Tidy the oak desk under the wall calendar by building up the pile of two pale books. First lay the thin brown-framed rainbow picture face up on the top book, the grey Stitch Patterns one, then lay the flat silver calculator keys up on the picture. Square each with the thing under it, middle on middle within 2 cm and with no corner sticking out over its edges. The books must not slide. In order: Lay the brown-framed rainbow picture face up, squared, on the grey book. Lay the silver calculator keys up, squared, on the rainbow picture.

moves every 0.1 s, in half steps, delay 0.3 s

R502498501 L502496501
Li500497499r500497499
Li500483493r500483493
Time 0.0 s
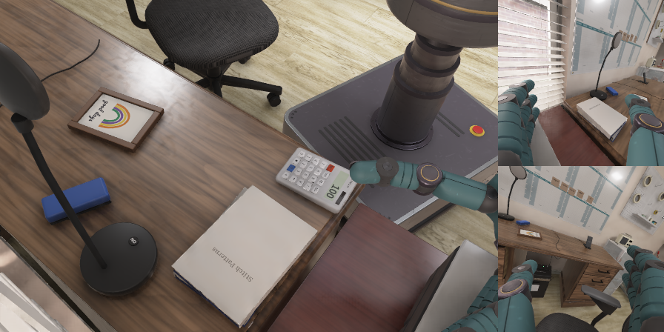C554 R483627552417507445447460574202t500381732i537616735m500616735r463616735e543517638 L548627308402507482481489598202t500620732i537383734m500383734r463383734e651511328

L502498501i500472487r500472487
Li500463478r500463478
hold
Li500480485r500480485
hold
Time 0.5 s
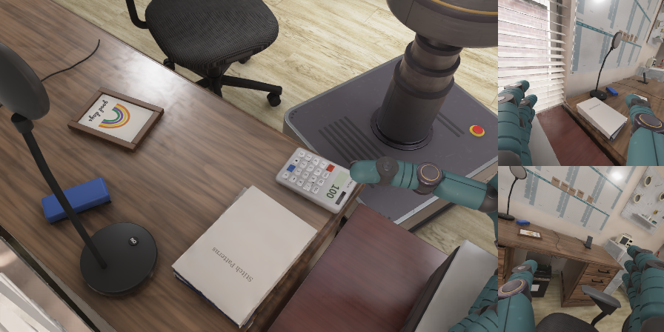C554 R483628552417507445447460574202t500381732i537616735m500616735r463616735e543517638 L548627309402507482481489598202t500620732i537367728m500383734r463367728e651511328

hold
Lt500499500m500501500
L494498508t500494500m500506500
L486498517501498498500t500488500m500512500
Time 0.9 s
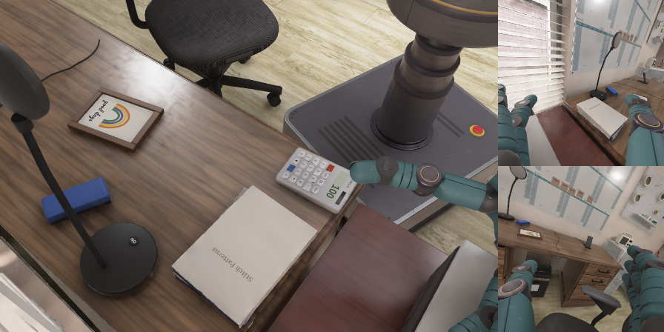C554 R483628552417507445447460574202t500381732i537616735m500616735r463616735e543517638 L548627309402507482481489598202t500620732i537336707m500383734r463336707e651511328

L471498528502494497500t500489500m500512500
L457500541505492493500t500491500m500511500
L443502558505488489500t500493500m500511500
L432500567506484487500t500494500m500511500
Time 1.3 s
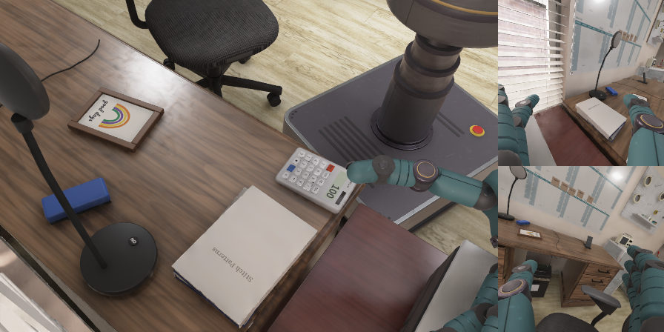C554 R483628552417507445447459574202t500381732i537616735m500616735r463616735e544517638 L547627310402507481481488597195t500613732i537336707m500390735r463336707e650511328

R502496501 L425502572509484487500t500494500m500511500
L423504576509486487500t500493499m500511500e432492507
L424502574509486487500t500492499m500510500e423494510
L423502573510484485500t500492499m500504500e417500515
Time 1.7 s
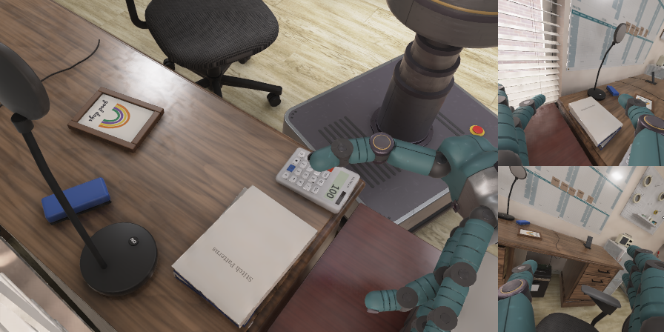C554 R483628552417507445447460574202t500381732i537616735m500616735r463616735e544517638 L535629321405515472470487595170t500603733i537336707m500405735r463336707e643509328

L423504573509484484500t500492500m500503500
L424506574509486484500t500491500
L425502572509486487500t500500501m500505500
L425504572509484487500t500493501i500503503m500519500r500503503
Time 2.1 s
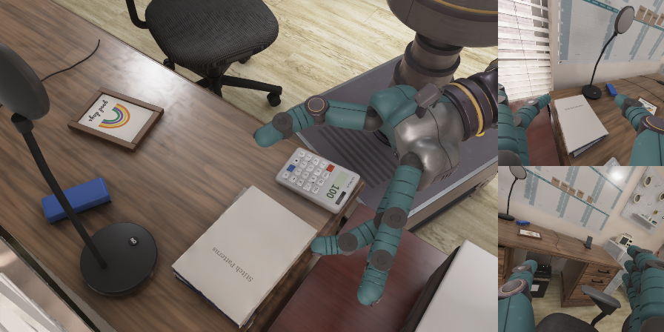C554 R483627552417507445447460574202t500381732i537616735m500616735r463616735e544517638 L517630337411526462457484589150t500594732i537337707m500416735r463337707e627509330

L424506571509484487500t500498500i500499499m500501500r500499499
L422506570509484487500t500496499m500495500
L425506570509484487500t500498499
L425506572507484486500
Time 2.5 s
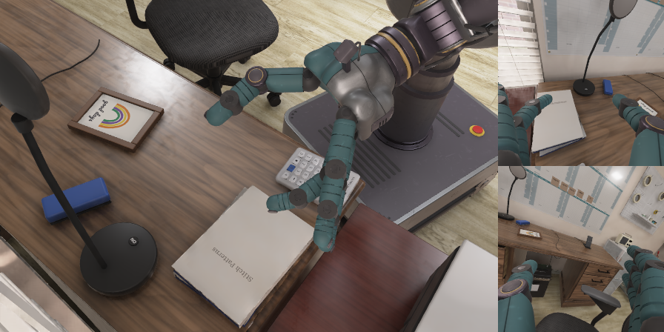C554 R483627552417507445447460574202t500381732i537616735m500616735r463616735e544517638 L501633353420538453444484582138t500589733i537337708m500423735r463337708e607512336

L424508571507484486500
L422508570509484487500
L425508570510486485500
L425508570510486485500
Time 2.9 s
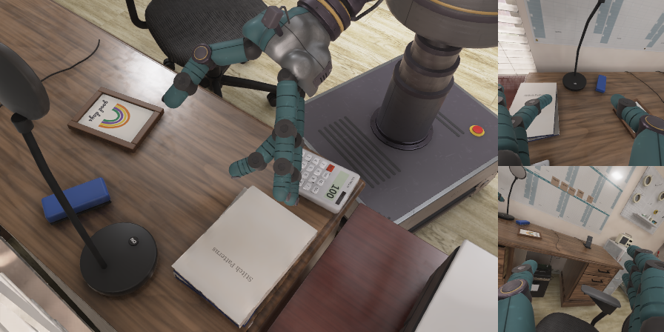C554 R483628552417507445447460574202t500381732i537616735m500616735r463616735e544517638 L484635368431549446433486573138t500585732i537336707m500419735r463336707e586516347

L425510570509486487500
L427512571511484488500
L425514570511486488500
L423514568508486488500e437536590
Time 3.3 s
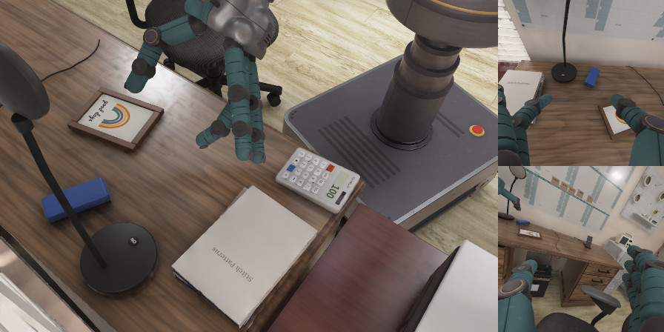C554 R483627552417507445447460574202t500381732i537616735m500616735r463616735e544517638 L467639383445559441422489562138t500584732i537336707m500418735r463336706e566520362

L424518567508486488500e443544597
L430522563510488490500e448546600
L438522554509490494500e462540590
L450526543507494497500e472542578
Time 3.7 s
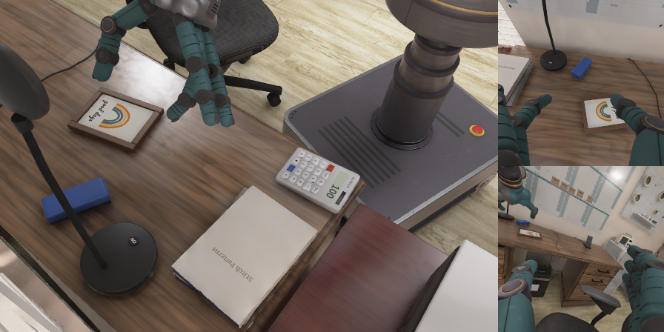C554 R483628553417508445447460574202t500381732i537616735m500616735r463616735e544517638 L450643399460568439414495550138t500584732i537336707m500418735r463336706e551526383

L466524528503498499500e487532554
L481522514
L492514502501504506500
L498504496
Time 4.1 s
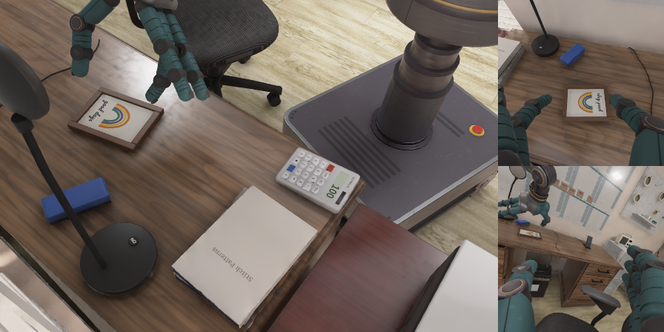C554 R483627553417507445447460574202t500381732i537616735m500616735r463616735e544517638 L437650412474575439408501540138t500584732i537336707m500418735r463336706e541536405

hold
hold
L503496499
hold
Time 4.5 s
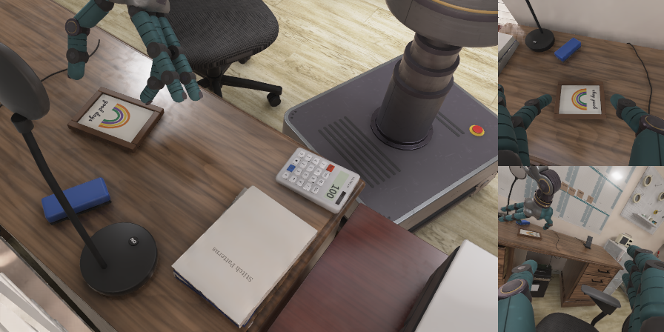C554 R483627553417507445447460574202t500381732i537616735m500616735r463616735e544517638 L434654414474576440408500540138t500584732i537336707m500418735r463336706e539539410

hold
hold
L502494497
L505492496
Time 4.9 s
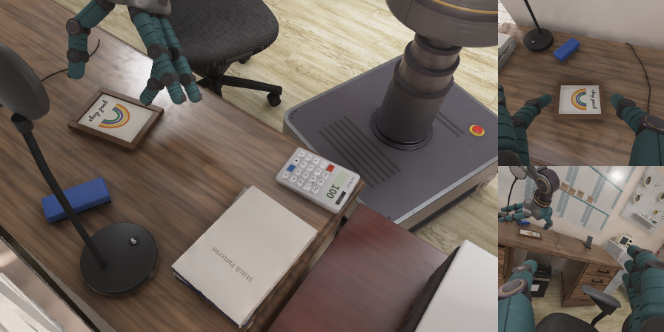C554 R483628552417507445447460574202t500381732i537616735m500616735r463616735e544517638 L434654414473575440409500541138t500584732i537336707m500418735r463336706e540539409

hold
hold
hold
L501502496
L501512491
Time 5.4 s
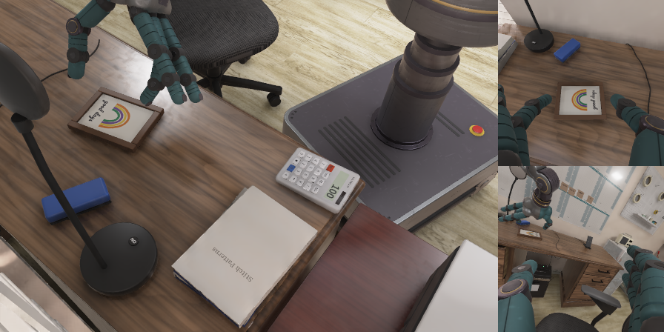C554 R483627552417507445447460574202t500381732i537616735m500616735r463616735e544517638 L434653414473575440409499541138t500584732i537336707m500418735r463336706e540539408

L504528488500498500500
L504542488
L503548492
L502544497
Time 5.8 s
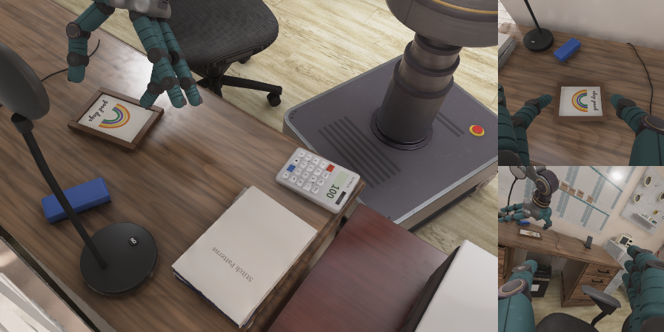C554 R483627552417507445447460574202t500381732i537616735m500616735r463616735e544517638 L434656412473575440408500540138t500584732i537336707m500418735r463336706e540540408

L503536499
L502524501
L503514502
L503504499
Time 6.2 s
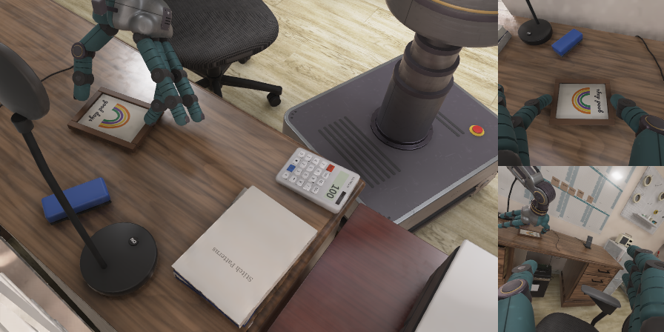C554 R483628552417507445447460574202t500381732i537616735m500616735r463616735e544517638 L434666411475576440408500539138t500584732i537336707m500418735r463336706e540546412

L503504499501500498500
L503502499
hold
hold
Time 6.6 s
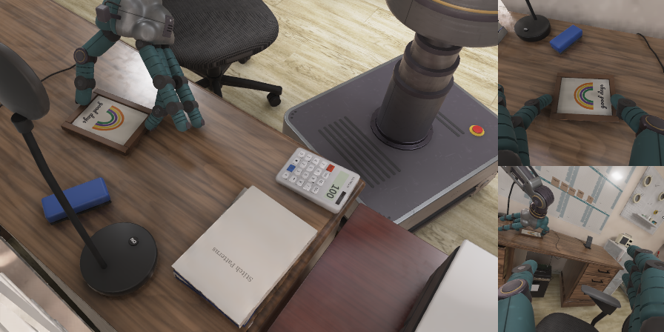C554 R483627553417507445447460574202t500381732i537616735m500616735r463616735e544517638 L434669411473575440408499539138t500584732i537336707m500418735r463336706e541549413

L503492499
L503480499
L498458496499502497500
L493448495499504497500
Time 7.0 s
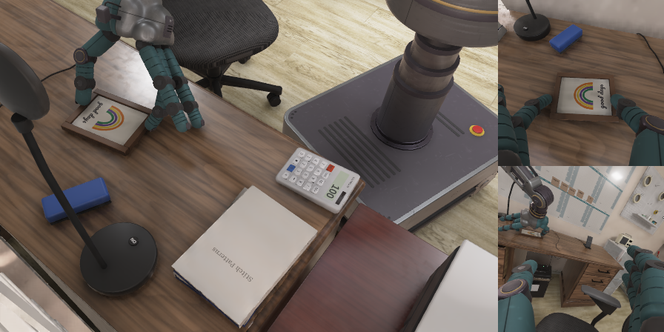C554 R483627552417507445447460574202t500381732i537616735m500616735r463616735e544517638 L434669411473575440408498539138t500584732i537336707m500418735r463336706e541549413

L490478493
L488520492500502500500
L493538495500502500500
L498530499
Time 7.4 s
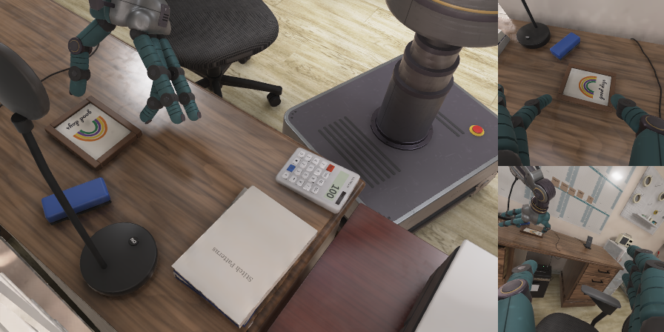C554 R483627552417507445447460574202t500381732i537616735m500616735r463616735e544517638 L432662410473576441409500541138t500585732i537336706m500418735r463336706e540544410

L504518501
L504508501
hold
hold
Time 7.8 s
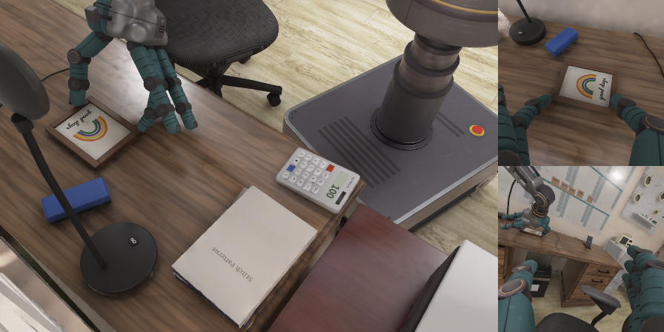C554 R483628552417507445447460574202t500381732i537616735m500616735r463616735e544517638 L431669409473576441409500542138t500585732i537336706m500418735r463336706e540548414

L503504499
hold
Lm500501500
L503494499
L501484498499502497500t500500501
